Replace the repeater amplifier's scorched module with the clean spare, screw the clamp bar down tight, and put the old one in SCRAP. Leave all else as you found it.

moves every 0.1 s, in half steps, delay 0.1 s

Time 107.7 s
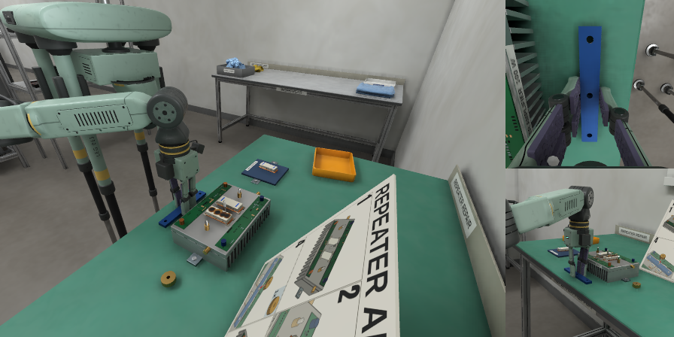C531 R460600368500600500413500549023e370551368

hold
hold
hold
R500482500500500500533
R500462500
R500430500
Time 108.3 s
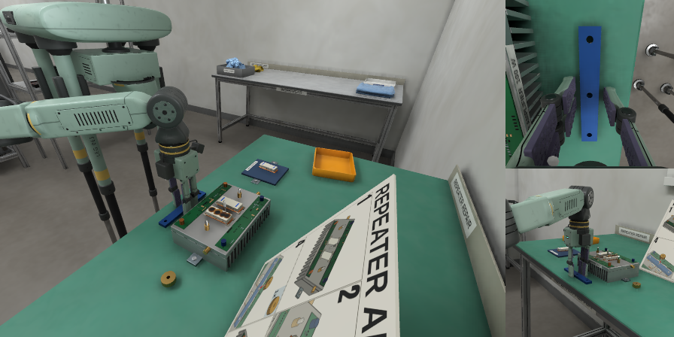C531 R460599368500600500413500549034e370550368

R502408498
R520404485
R539420467
R562454448
R581484433
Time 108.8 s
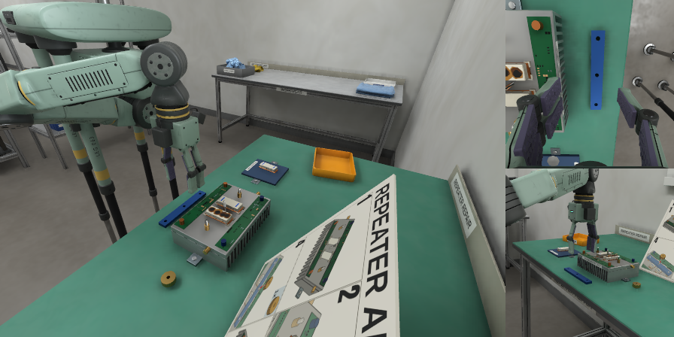C531 R464578365501600500413500549067e376540369

R587506428
R585518430
R560540452
R532558474
R512550488
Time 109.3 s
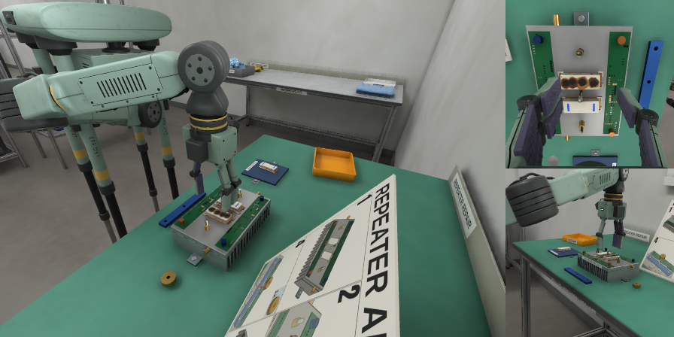C531 R483578350500600501413499549067e397540363

R503530496
R500512500
hold
hold
hold
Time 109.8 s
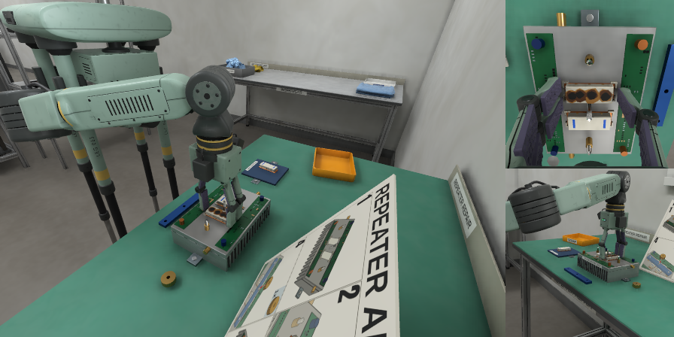C531 R485587348500600500413500549067e398544362

R500500500500500500460
R500500500500500500460
R500500500500500500460
R500500500500500500460
R500500500500500500460
R500500500500500500490
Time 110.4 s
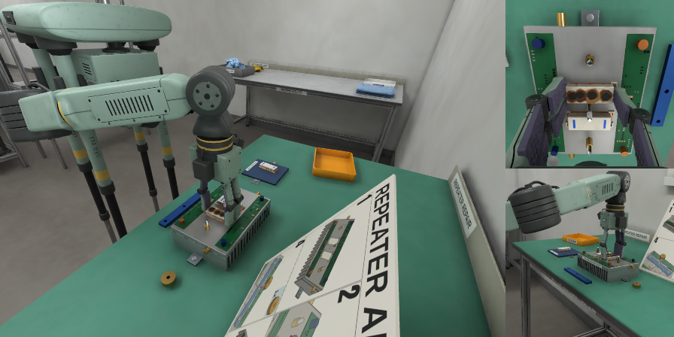C531 R485587348500600500413500549056e398544362

R500500500500500500490
R500500500500500500490
R500496500
R500478500
R502458502
